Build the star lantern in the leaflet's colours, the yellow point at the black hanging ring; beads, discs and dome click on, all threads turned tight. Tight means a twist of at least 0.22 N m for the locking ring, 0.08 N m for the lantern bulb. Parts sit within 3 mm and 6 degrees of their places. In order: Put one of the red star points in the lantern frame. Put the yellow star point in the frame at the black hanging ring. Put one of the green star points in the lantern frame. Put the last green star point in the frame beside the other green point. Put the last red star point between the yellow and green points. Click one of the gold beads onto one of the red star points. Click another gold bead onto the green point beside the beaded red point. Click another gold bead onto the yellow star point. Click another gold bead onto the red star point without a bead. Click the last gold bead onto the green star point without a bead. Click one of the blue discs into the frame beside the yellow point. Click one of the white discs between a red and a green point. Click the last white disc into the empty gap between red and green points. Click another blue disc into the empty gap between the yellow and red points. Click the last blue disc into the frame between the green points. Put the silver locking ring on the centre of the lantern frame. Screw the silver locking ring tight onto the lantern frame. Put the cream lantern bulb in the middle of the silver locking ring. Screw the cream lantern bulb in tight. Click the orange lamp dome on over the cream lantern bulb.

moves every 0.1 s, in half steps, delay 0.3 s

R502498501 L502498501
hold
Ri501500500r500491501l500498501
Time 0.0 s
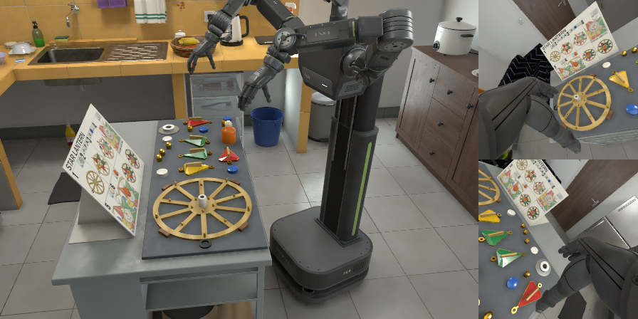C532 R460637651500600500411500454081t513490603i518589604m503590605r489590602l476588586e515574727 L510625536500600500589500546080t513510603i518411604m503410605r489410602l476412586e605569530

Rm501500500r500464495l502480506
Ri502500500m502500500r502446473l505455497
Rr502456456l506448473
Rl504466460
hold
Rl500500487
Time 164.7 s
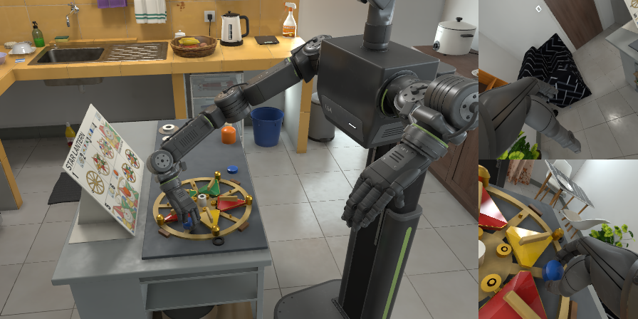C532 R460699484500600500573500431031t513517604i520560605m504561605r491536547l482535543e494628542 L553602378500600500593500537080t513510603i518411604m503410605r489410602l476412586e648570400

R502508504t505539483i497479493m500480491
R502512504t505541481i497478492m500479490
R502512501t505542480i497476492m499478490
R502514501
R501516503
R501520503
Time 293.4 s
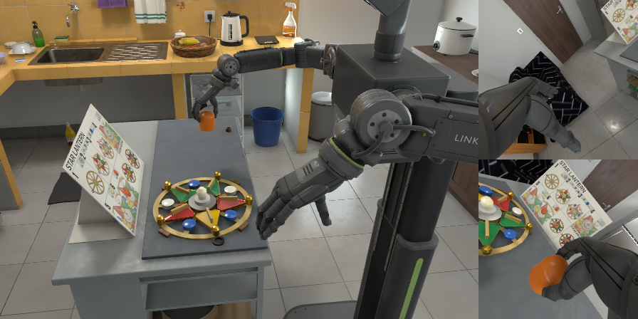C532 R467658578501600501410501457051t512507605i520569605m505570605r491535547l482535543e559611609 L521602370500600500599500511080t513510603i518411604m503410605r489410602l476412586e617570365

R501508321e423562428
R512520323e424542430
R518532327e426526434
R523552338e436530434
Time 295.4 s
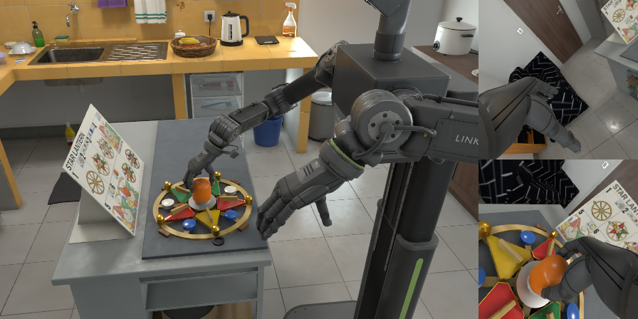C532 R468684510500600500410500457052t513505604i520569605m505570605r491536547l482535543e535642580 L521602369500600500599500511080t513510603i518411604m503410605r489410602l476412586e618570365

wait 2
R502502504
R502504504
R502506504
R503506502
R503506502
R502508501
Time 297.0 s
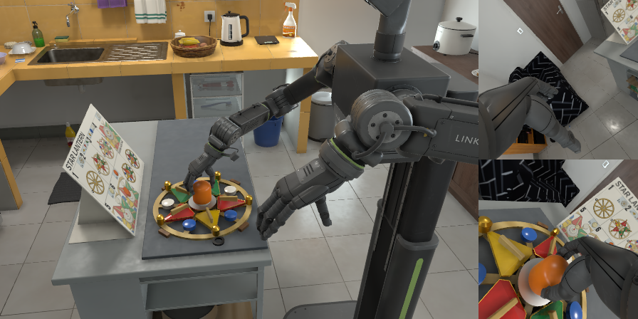C532 R468687511500600500410500457052t513505604i520569605m505570605r491536547l482535543e536643580 L521602369500600500599500511080t513510603i518411604m503410605r489410602l476412586e618570365

R502514501t503545486i498476495m500478494
R502516501t504547486i498475495m499477494
R503516502t505547485
R502516504
R502522504
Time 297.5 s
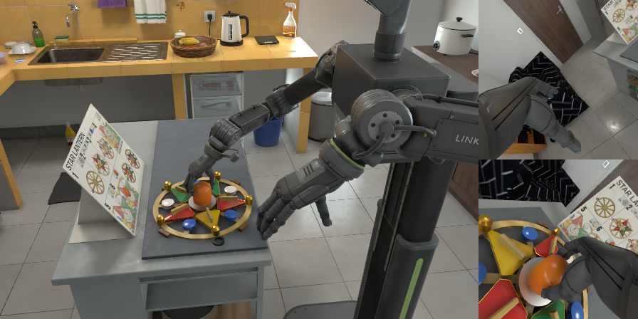C532 R468688511500600500410500457052t512505604i521569605m506570605r491536547l482535543e536643580 L521602369500600500599500511080t513510603i518411604m503410605r489410602l476412586e618570365

R502526504
hold
Rm500476493
hold
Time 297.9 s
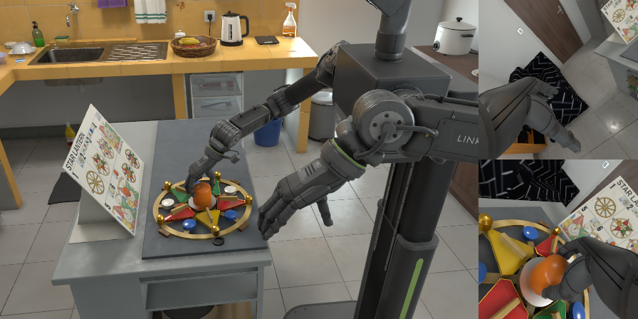C532 R468689510499600500410499457051t512506604i521569605m505570605r491536547l482535543e536643580 L521602369500600500599500511080t513510603i518411604m503410605r489410602l476412586e618570365

hold
R502512504t502525497i498487499m499487498
R502502504t500501500i499500500m499500500
R502500504t500499500i500501500m500501500
R502498504t500499500i500501500m500501500
R502494504t500499500i500502500m500502500
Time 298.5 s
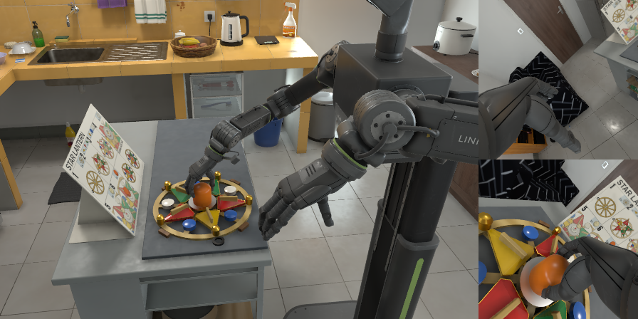C532 R468689510499600500410499457052t512505604i521569605m506570605r491536547l482535543e537644579 L522602369500600500599500511080t513510603i518411604m503410605r489410602l476412586e618570365

R503486502t500499500i500502500m500502500
R503474502t500493499i500508500m500508500r500500502l500499503
R502456504t501491500i500512500m500512500r500499503
R503430509500498500500t501491500i499511500m500513500r500498506l501498505
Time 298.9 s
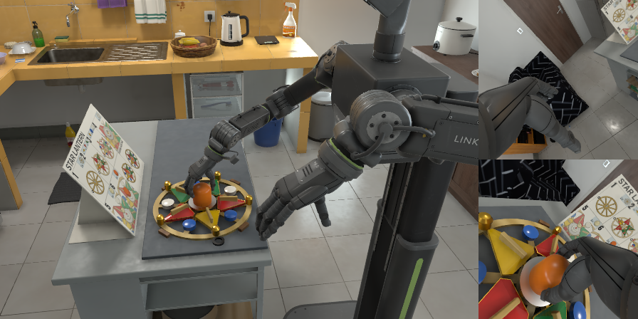C532 R468689511500600500410500457057t512502604i521571605m505572605r491536547l482535543e537644580 L520602369500600500599500511080t513510603i518411604m503410605r489410602l476412586e618570365

R506402521i499507500m500507500l500499502
R513382542500494500500t500499500m500502500r500500503
R520374568500490500500r500500502l500500501
R529384598500484500500r500500502l500500502
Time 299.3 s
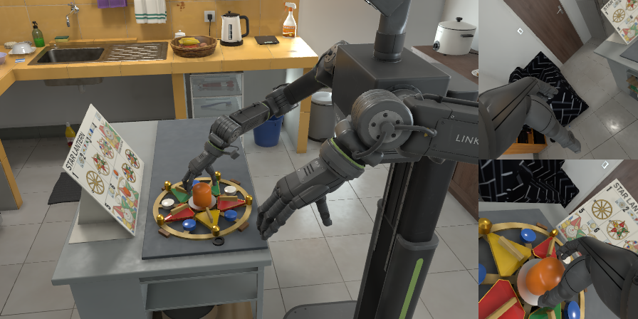C532 R468684511500600500410500457078t512493604i521583605m505584605r491535550l482534546e536642581 L521602369500600500599500511080t513510603i518411604m503410605r489410602l476412586e618570365

R535400621499480497500
R538428631499478497500e570384604
R537454630499480497500r500500501l501500501
R530478606500484500500
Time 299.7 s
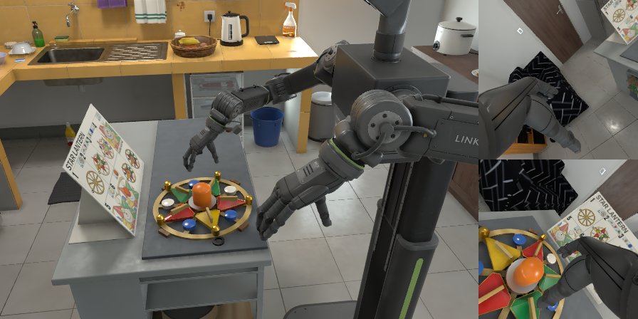C532 R470666519499600500412500453081t512492604i520586605m505586605r491534554l482533548e536633590 L521602369500600500599500511080t513510603i518411604m503410605r489410602l476412586e618570365

R524496580500488500500
R513502549l500500501
hold
hold
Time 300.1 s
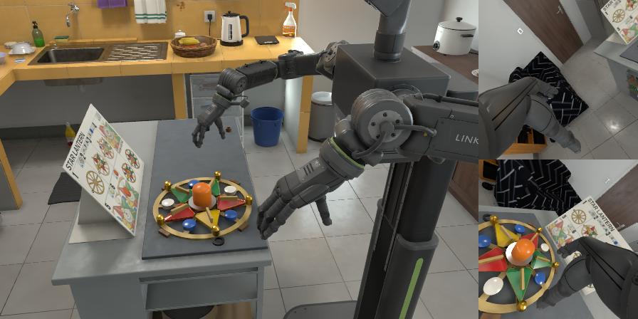C532 R475657536500600500417500445081t512492604i520586605m505586605r492534555l482533549e547616605 L521602370500600500599500511080t513510603i518411604m503410605r489410602l476412586e618570365

hold
hold
hold
hold
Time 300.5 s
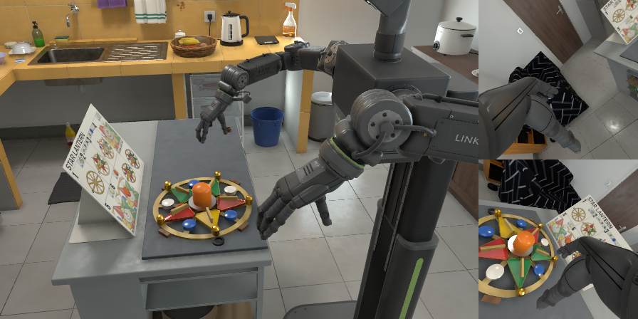C532 R477657544500600500419500441081t512493604i520586605m505586605r492534555l482533550e551611608 L521602370500600500599500511080t513510603i518411604m503410605r489410602l476412586e618570365

hold
R504500498
hold
hold
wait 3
